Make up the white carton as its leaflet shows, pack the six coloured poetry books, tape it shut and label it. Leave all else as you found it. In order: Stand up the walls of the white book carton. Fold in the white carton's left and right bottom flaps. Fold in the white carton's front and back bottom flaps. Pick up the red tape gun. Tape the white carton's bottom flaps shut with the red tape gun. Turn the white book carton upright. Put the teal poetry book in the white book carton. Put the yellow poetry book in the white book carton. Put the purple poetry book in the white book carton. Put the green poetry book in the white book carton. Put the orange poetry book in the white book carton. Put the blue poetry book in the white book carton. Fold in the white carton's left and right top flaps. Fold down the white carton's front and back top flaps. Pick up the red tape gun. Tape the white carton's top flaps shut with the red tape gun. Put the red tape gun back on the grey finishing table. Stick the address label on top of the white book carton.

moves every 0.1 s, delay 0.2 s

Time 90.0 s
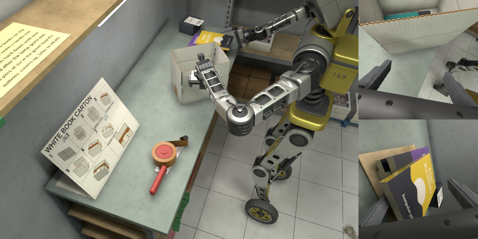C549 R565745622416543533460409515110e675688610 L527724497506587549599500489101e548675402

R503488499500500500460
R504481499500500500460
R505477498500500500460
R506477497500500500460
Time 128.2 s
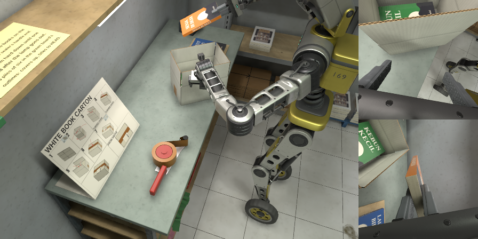C549 R541679573412548495452412496016e650666615 L527724497506587549599500489101e548675402

R495506439501487497500
R497513446501489496500
R499510468500493497500
R500503490
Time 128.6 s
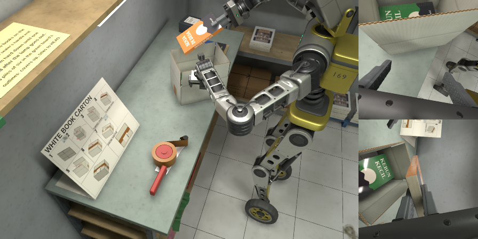C549 R538681542419554477449416484016e630664608 L527724497506587549599500489101e548675402

hold
R500499501
R498503500
R491527499503501496500
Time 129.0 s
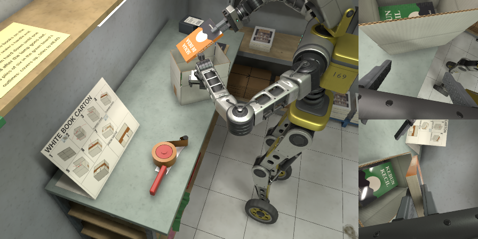C549 R538682540420555475448416483016e628664608 L527724497506587549599500489101e548675402

R484552497505502490500
R481559496505502488500
R483552496504502489500
R487538496504501491500
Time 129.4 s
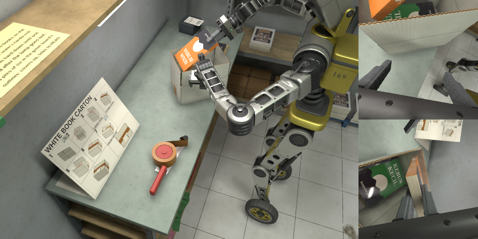C549 R533698539426564479439423480016e623668605 L527724497506587549599500489101e548675402

R490527497503500493500
R492521498502500495500
R493518498501500495540
R497513499501500495540
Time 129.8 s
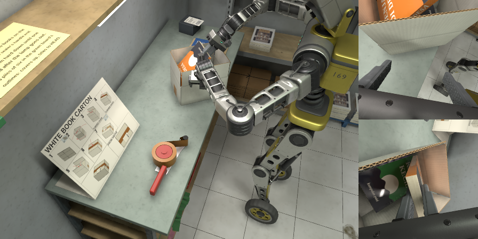C549 R527716537436575484428434477016e614674597 L527724497506587549599500489101e548675402

R501511500501500495540
R500513500502499492540
R499518499503499488540e487494488
R505524501503499485518
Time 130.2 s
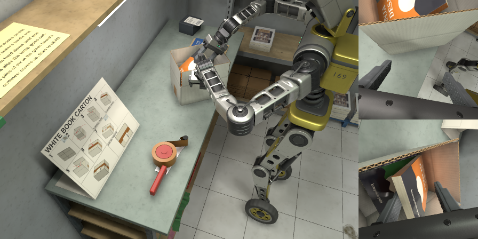C549 R527720537442580485423440476077e612674595 L527724497506587549599500489101e548675402

R512532503504500484500
R513537505504500484500
R511536504505500484500
R508532502504500487500
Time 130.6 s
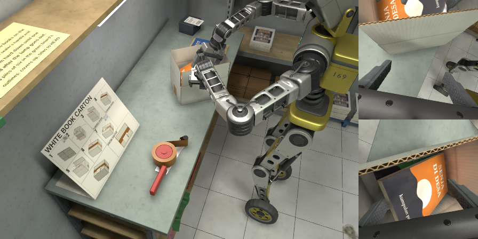C549 R530733538463592489412461473110e606674590 L527724497506587549599500489101e548675402

R505527501503500491500
R504519502502500495500
R504512501501500497500
R505504501501500498500
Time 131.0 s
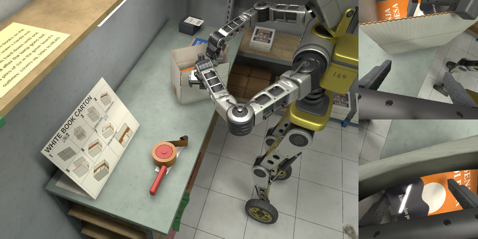C549 R533747539480598494407479471110e602679583 L527724497506587549599500489101e548675402

R507500502501500498500
hold
hold
R500500500
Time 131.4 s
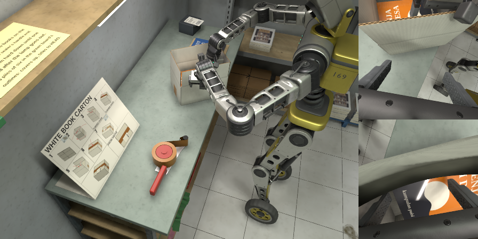C549 R535748540483598495406482471110e602680583 L527724497506587550599500489101e548675402

hold
R500495500
R497471499
R495445499e497470504
R495433499499500503500e501466508
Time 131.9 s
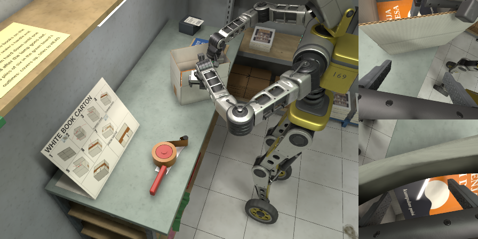C549 R535746540483598495406482471110e603680583 L527724497506587549599500489101e548675402

R497433500498500506500e504468510
R498434503497500507500e507470511
R498437509497501507500e510474512
R497453524499508511500e519480520
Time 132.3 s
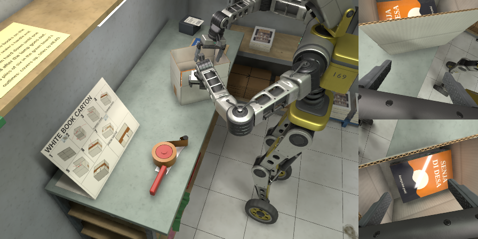C549 R533713540475597492408474472110e604663588 L527724497506587549599500489101e548675402

R496472541500517515500
R495487556500523517500
R495496565500525517500
R496502568501525517500
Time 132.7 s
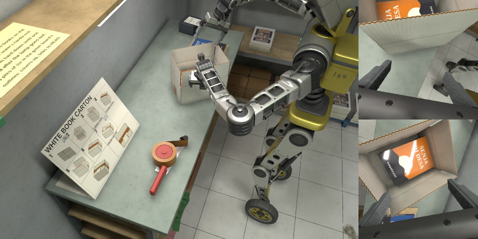C549 R532698553458590498410458488110e611657595 L527724497506587550599500489101e548675402

R498504568501525518500
R503510566501522517500e534512519
R507518564501516514500
R512527558502508511500
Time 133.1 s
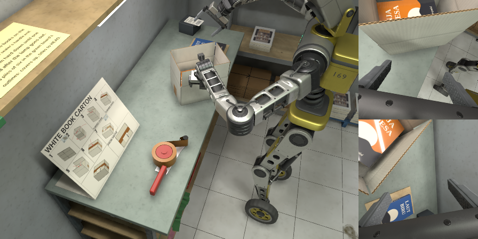C549 R531699583438576519427435520110e626662607 L527724497506587550599500489101e548675402

R516535553503502508500
R518539550503500507500
R519540549503499507500
R519541547503499507500
